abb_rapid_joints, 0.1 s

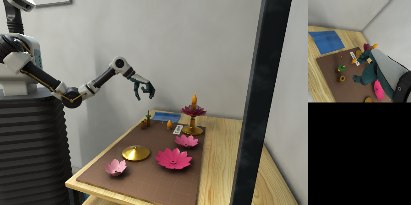R joints 41 -8 90 -15 -85 0, 624 -202 192, 13 -9 -99, 99 -7 13, 48, tips 15 15 124, 24 78 125, 6 78 125, -10 40 66, -21 39 60. Torso joints 387. Base. Camera 414 -1097 407, 27 93 -26, 96 -28 1
MoveAbsJ [40.5,-8.4,90.4,-15.0,-85.4,0.3], vmax, fine, tool0;
g_MoveTo 47.9;
Set_thumb [15.1,15.3,124.0];
Set_index [23.6,78.3,125.3];
Set_middle [6.0,78.2,124.9];
Set_ring [-10.1,40.2,66.5];
Set_little [-21.4,39.0,60.1];
Set_torso [387.5];
Set_base [0.0,0.0,0.0];

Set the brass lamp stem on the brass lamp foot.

MoveAbsJ [44.0,-9.7,78.5,-18.4,-83.2,11.2], vmax, fine, tool0;
g_MoveTo 47.7;
Set_thumb [15.1,15.2,124.0];
Set_index [23.6,78.2,125.0];
Set_middle [6.0,78.4,124.9];
Set_little [-21.1,39.0,60.2];
Set_base [0.1,-0.2,0.0];
